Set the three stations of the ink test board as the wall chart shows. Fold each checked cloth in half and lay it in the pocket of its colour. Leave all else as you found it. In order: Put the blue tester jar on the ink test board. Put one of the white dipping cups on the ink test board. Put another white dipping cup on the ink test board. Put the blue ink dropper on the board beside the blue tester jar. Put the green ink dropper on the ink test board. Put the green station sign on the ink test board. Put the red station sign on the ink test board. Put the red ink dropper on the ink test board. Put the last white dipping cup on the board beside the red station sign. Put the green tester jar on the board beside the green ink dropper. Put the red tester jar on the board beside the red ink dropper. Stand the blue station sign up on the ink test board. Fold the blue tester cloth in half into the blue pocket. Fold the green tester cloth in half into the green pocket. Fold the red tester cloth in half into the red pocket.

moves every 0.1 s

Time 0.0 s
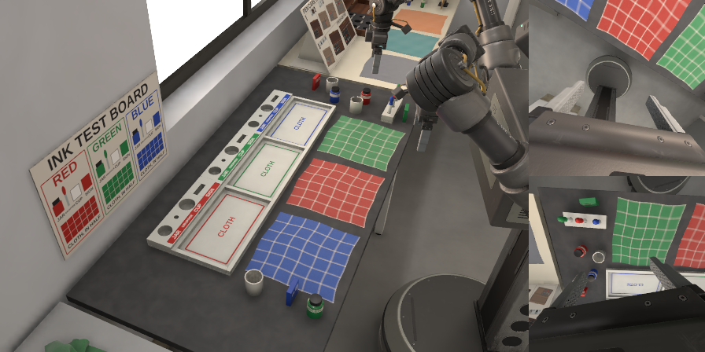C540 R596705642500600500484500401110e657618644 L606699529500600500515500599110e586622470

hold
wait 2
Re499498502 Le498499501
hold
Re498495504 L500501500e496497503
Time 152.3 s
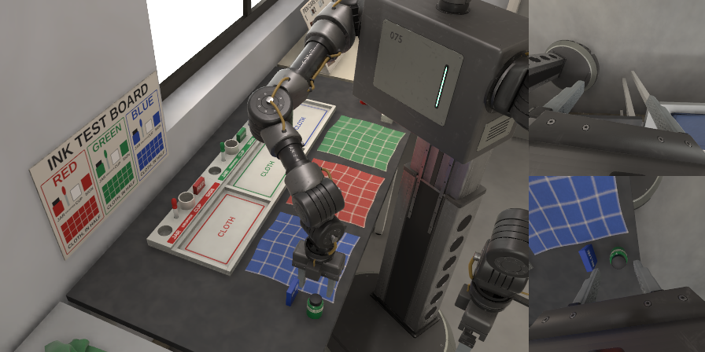C540 R531744435501600500591500459058e503651483 L598714383500600500442500419110e644617355

R502502498
R500501499
hold
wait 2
R500506499
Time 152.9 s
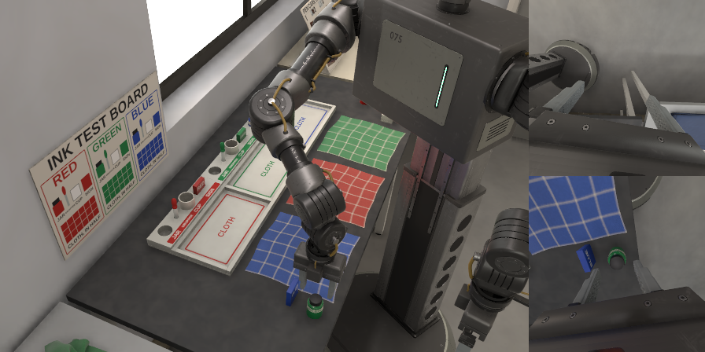C540 R531744434501600500591499459058e504652483 L598714383500600500442500419110e644617355

R500512499
R500518499500500501500
R500521499
R500522499
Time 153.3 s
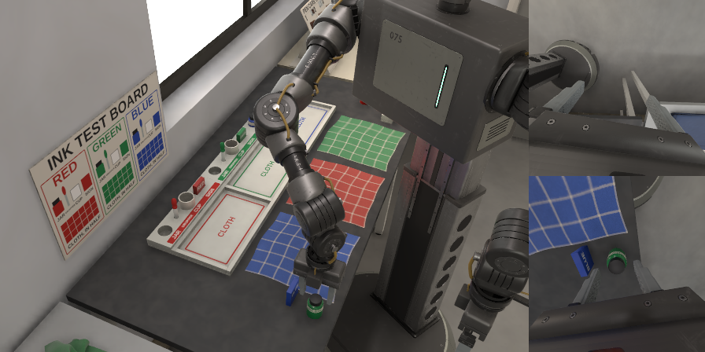C540 R531750434500600500591500459058e507655482 L598714383500600500442500419110e644617355

R500522500e509510499
R500519500
R500516500
R500509500
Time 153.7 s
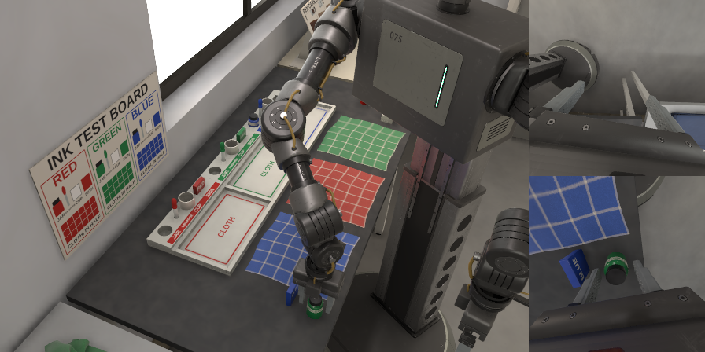C540 R531758433500600500591500459058e511659482 L598714383500600500442500419110e644617355

R499504501
hold
R499500500500500500496
R500500500
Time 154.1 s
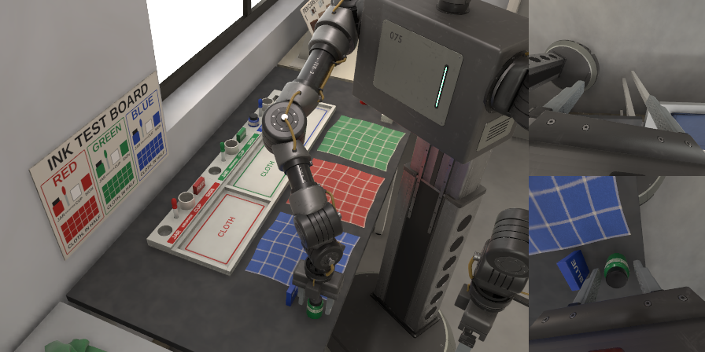C540 R531760434500600500591500459058e511660482 L598714383500600500442500419110e644617355

hold
R500500500500500500496
hold
R500499500500500500496
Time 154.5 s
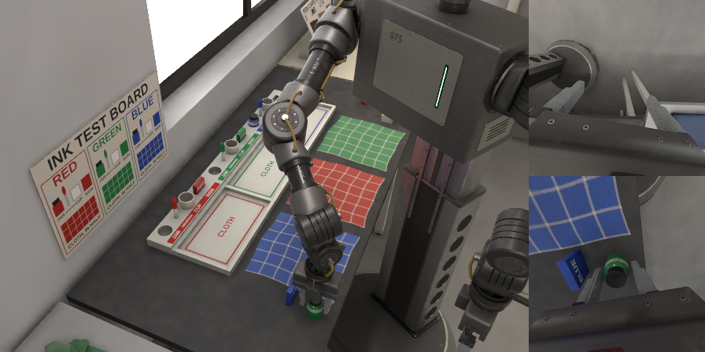C540 R531760434500600500591500459050e511660482 L598714383500600500442500419110e644617355

hold
R500500501500500500496
R500500501
R500500500500500500496
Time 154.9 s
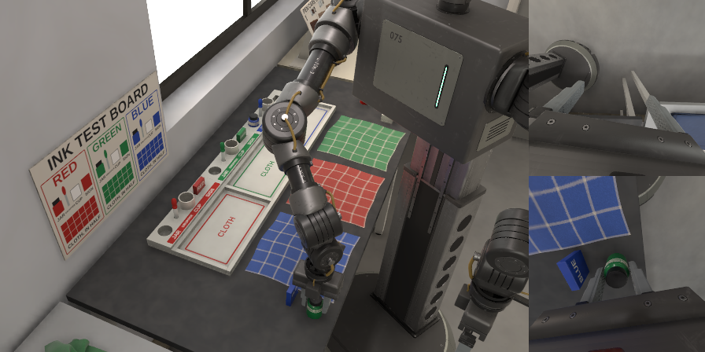C540 R531760434500600500591500459042e511660482 L598714383500600500442500419110e644617355

hold
R500500500500500500496
hold
R500500501500500500496
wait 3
R500492500
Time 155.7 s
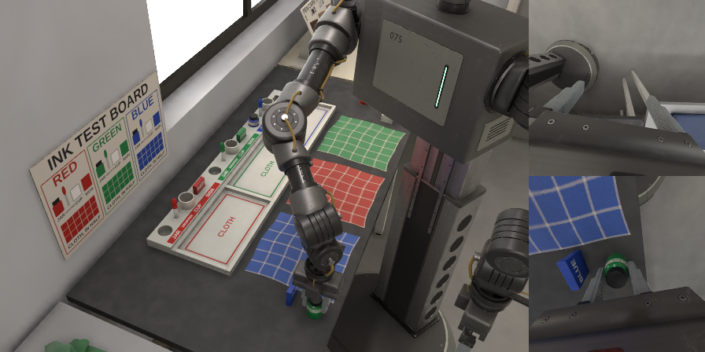C540 R531760434500600500591500459039e511660482 L598714383500600500442500419110e644617355

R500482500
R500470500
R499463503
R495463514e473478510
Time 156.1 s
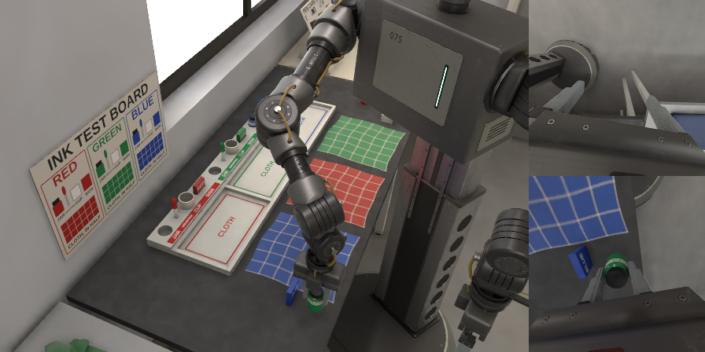C540 R531752434500600500591500459039e506655482 L598714383500600500442500419110e644617355

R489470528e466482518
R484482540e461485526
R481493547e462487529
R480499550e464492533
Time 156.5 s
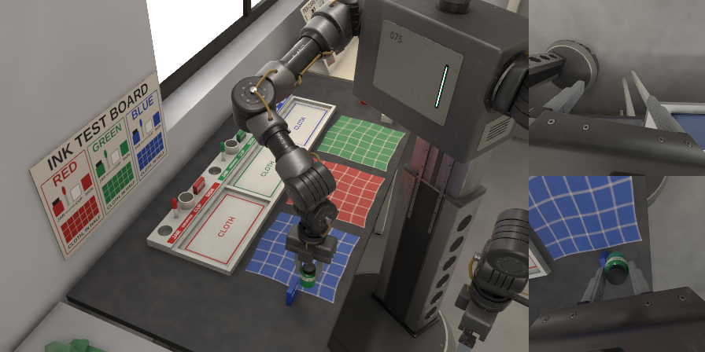C540 R526741447499600500591500459040e492648491 L598714383500600500442500419110e644617355

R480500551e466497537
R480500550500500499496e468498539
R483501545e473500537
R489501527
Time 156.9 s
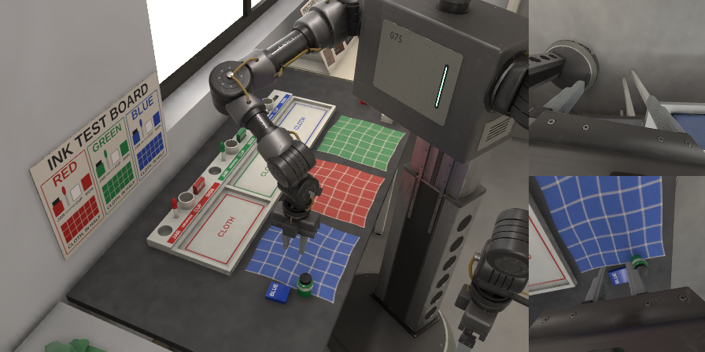C540 R518741466500600499591500459032e480647506 L598714383500600500442500419110e644617355

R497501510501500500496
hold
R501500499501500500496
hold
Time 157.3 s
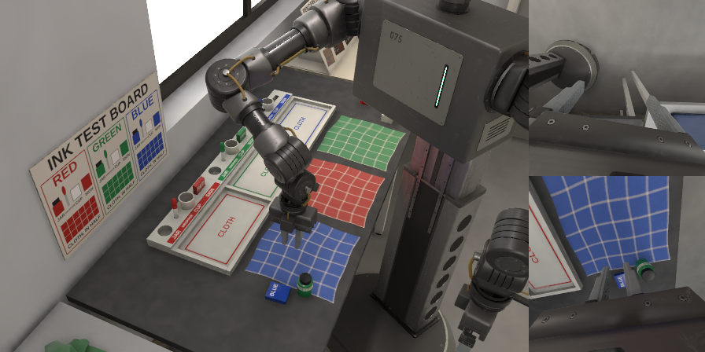C540 R517741469500600500591500459024e479647508 L598714383500600500442500419110e644617355

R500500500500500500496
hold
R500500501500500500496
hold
